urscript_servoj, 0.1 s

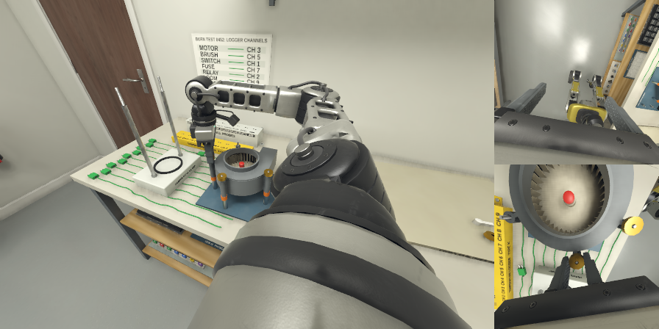R joints 54 85 -50 101 -92 94 166, 376 -462 157, 1 0 -100, -48 87 0, 26. L joints 155 41 -110 105 -38 102 -119, 299 165 442, 0 0 -100, 0 -100 0, 110. Torso joints 406. Base. Head -66 38. Camera 75 -79 492, 32 -72 -61, -91 -41 0
servoj([0.9380, 1.4749, -0.8720, 1.7581, -1.6134, 1.6430, 2.8971]) # right
rq_move(195) # right
servoj([2.7135, 0.7105, -1.9278, 1.8347, -0.6569, 1.7884, -2.0719]) # left
rq_move(0) # left
set_torso([0.406])
set_base([0.000, 0.000, 0.0000])
set_head([-1.1530, 0.6621])

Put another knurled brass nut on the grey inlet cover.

servoj([0.9323, 1.4750, -0.8719, 1.7576, -1.6141, 1.6376, 2.7396]) # right
rq_move(160) # right
servoj([2.7131, 0.7091, -1.9277, 1.8333, -0.6567, 1.7886, -2.0721]) # left
set_base([0.000, 0.000, -0.0001])
set_head([-1.1519, 0.6618])
